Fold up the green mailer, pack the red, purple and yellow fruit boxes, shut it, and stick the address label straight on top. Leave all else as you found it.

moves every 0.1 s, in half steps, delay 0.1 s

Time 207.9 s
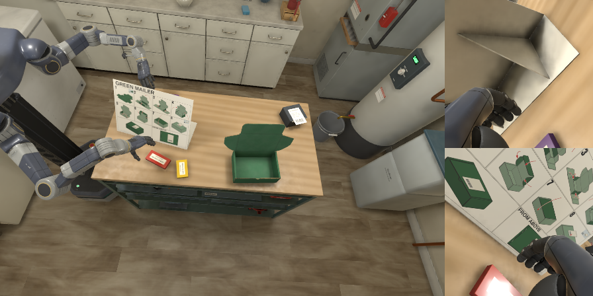C562 R426750367523597490540500591082t515498624i521595625m504595625r488595622l473596606e343732313 L418749477544590495508502600076t515499624i521408625m504408625r488407622l473408608e328715532

R555518501502510501500 L594520489502500497500e579500440
R517504499 L587516493e574494436
L551506496501500498500e547498455
L514498497e517498482
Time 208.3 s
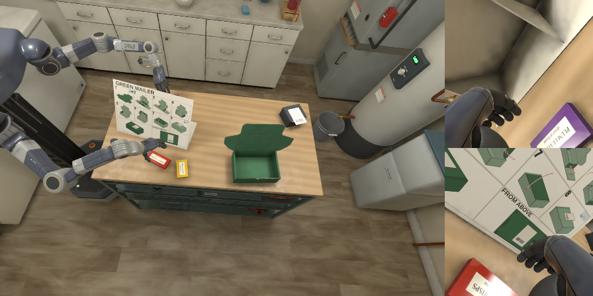C562 R436753368521597489546500589082t515498624i521595625m504595625r488595622l473596606e349729320 L438754475544590495509501600076t515499624i521408625m504408625r488407622l473408608e345715520

Le502500497
hold
hold
hold
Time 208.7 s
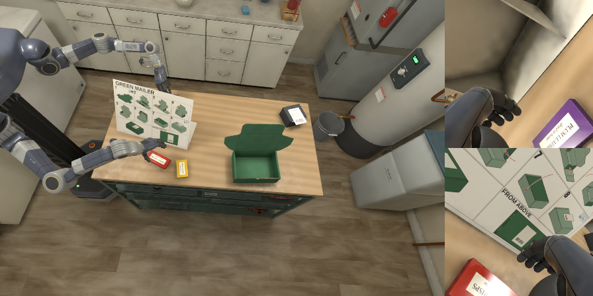C562 R435753368522597489546500589082t515498624i521595625m504595625r488595622l473596606e349729319 L438753475545589496509500600076t515499624i521408625m504408625r488407622l473408608e347715518

R500500500 L499498497
R501500498 L499498497
hold
hold
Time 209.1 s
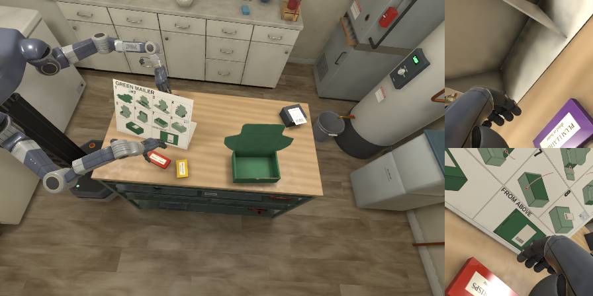C562 R436754367521597489546500589082t515498624i521595625m504595625r488595622l473596606e349729320 L439753475545589496509500600076t515499624i521408625m504408625r488407622l473408608e347715518

hold
R499526497498502499500t500498500i500502500m500502500r500502500l500501499 L496524499501500498500t500501500i500498500m500498500r500498500l500497499
R502552494498504499500 L492550497
R503558492500504500500t500499500 L492556497m500499500
R502548494l500499501 L494548498
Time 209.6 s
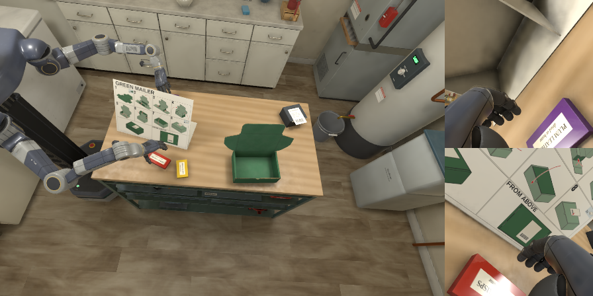C562 R436759367522597488547500588085t515497624i521596625m504597625r488597622l473597606e348733320 L438759475545589496509500600079t515500624i521406625m504406625r488406622l473406607e346718518

R498542496 L496542499
R497534498l500499501 L496534499e502516494
R497520501l500501500 L497518498e503504495
L498504499
